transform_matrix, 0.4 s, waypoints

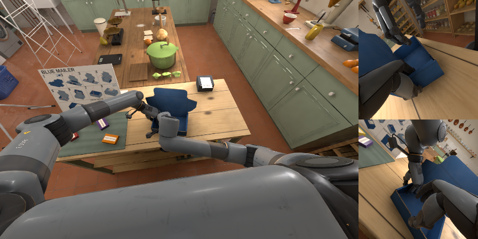R 444 31 897, 3 -1 -100, 99 17 3, 52, tips 17 12 124, 27 81 125, 6 82 125, -16 81 121. L 543 99 803, 0 2 -100, 19 98 2, 3, tips 16 -44 122, 25 -63 124, 6 -65 123, -14 -66 120. Head -8 59. Camera 118 -9 1493, 51 -7 -86, -14 -99 0
right matrix: -0.166 0.986 0.031 0.444 0.986 0.166 -0.010 0.031 -0.015 0.029 -0.999 0.897; gripper: 0.052; thumb: 0.017 0.012 0.124; index: 0.027 0.081 0.125; middle: 0.006 0.082 0.125; ring: -0.016 0.081 0.121
left matrix: -0.981 0.195 0.003 0.543 0.195 0.981 0.016 0.099 0.000 0.016 -1.000 0.803; gripper: 0.003; thumb: 0.016 -0.044 0.122; index: 0.025 -0.063 0.124; middle: 0.006 -0.065 0.123; ring: -0.014 -0.066 0.120
head: -0.140 1.027

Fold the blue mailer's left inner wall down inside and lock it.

right matrix: 0.144 0.989 0.044 0.439 0.990 -0.143 -0.019 0.072 -0.013 0.046 -0.999 0.897; thumb: 0.017 0.013 0.124; index: 0.026 0.080 0.125; middle: 0.006 0.081 0.125; ring: -0.016 0.082 0.121
left matrix: -0.981 0.194 0.004 0.543 0.195 0.981 0.016 0.099 0.000 0.017 -1.000 0.803; gripper: 0.000; thumb: 0.022 -0.076 0.103; index: 0.023 -0.041 0.115; middle: 0.006 -0.056 0.120; ring: -0.014 -0.061 0.119
